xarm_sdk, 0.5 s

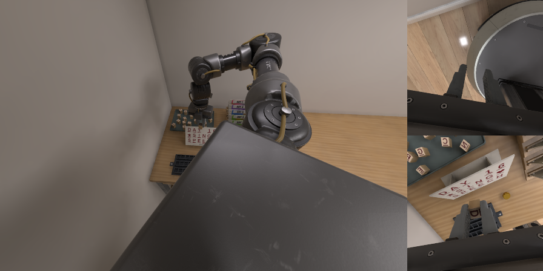R 360 -468 1035, 1 0 -100, -96 -28 -1, 19. L 73 254 480, 0 0 -100, 0 -100 0, 30. Base. Head -58 53. Camera 90 -63 1572, 32 -51 -80, -85 -53 0
right.set_servo_cartesian([360.1, -467.8, 1034.9, -179.7, 0.0, -74.0])
right.set_gripper_position(145)
left.set_servo_cartesian([73.4, 254.4, 479.7, -179.8, 0.2, -0.1])
left.set_gripper_position(232)
base.move(0.0, 0.0, 0.0)
head.move(-57.9, 52.7)

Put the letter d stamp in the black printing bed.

right.set_servo_cartesian([323.8, -396.6, 1013.5, -179.7, 0.2, -120.3])
right.set_gripper_position(72)
left.set_servo_cartesian([73.3, 254.1, 479.7, -179.8, 0.2, -0.1])
